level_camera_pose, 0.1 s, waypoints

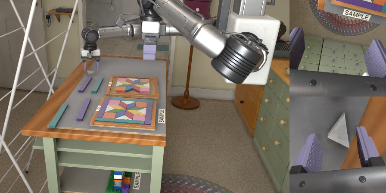R -262 517 1483, 0 100 0, -95 0 -31, 54. L 27 263 943, 0 100 0, 2 0 100, 94. Base. Camera 1419, 2 41 91, 100 -5 0
R435629621500600500405500469054 L507566486500600500502500600094 B500500500

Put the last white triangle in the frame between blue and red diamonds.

R435633621501600500405501469041
